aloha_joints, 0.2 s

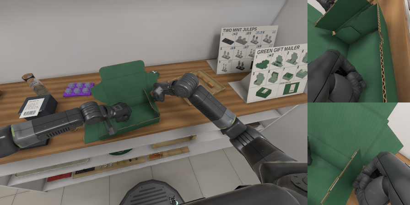R joints 35 33 -34 111 39 -72 33, 499 -112 900, 4 26 -97, 96 26 11, 0, tips 21 44 80, 18 45 123, 6 44 74, -10 40 66, -22 39 60. L joints 68 39 -93 102 52 -32 15, 470 43 813, 15 -9 -99, -51 85 -15, 0, tips 21 -44 80, 19 -37 119, 6 -44 75, -10 -40 66, -22 -39 60. Torso joints 298. Base. Head -12 48. Camera 85 -15 1385, 63 -14 -77, -21 -98 1
[1.193, 0.680, -1.624, 1.772, 0.910, -0.565, 0.263, 0.00, 0.021, -0.044, 0.080, 0.019, -0.037, 0.119, 0.006, -0.044, 0.075, -0.010, -0.040, 0.066, -0.022, -0.039, 0.060, 0.619, 0.569, -0.596, 1.939, 0.676, -1.263, 0.582, 0.00, 0.021, 0.044, 0.080, 0.018, 0.045, 0.123, 0.006, 0.044, 0.074, -0.010, 0.040, 0.066, -0.022, 0.039, 0.060, 0.298, 0.000, 0.000, 0.000, -0.207, 0.839]

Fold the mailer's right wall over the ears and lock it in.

[1.179, 0.678, -1.631, 1.756, 0.900, -0.554, 0.258, 0.00, 0.021, -0.044, 0.081, 0.015, -0.050, 0.125, 0.006, -0.044, 0.075, -0.010, -0.040, 0.066, -0.022, -0.038, 0.059, 0.556, 0.708, -0.534, 1.905, 0.872, -1.060, 0.329, 0.00, 0.021, 0.044, 0.081, 0.017, 0.047, 0.124, 0.006, 0.044, 0.075, -0.010, 0.040, 0.066, -0.022, 0.039, 0.060, 0.298, 0.000, 0.000, 0.000, -0.207, 0.839]
